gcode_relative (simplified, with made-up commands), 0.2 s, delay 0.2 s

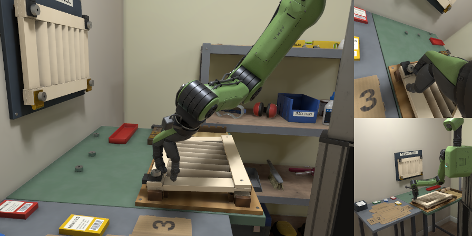R 331 -432 70, -3 6 -100, -32 -95 -5, 38, tips 15 20 124, 15 74 125, 4 73 125, -10 40 66. Base. Camera 854 -71 364, -82 -53 -23, -55 84 4

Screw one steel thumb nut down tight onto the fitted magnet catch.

G91 G1 X0.0 Y0.0 Z0.0 A0.0 B0.0 C0.0 S38.7
M100 (index) 2.1 1.5 0.7
M100 (middle) 0.9 -0.6 -0.2
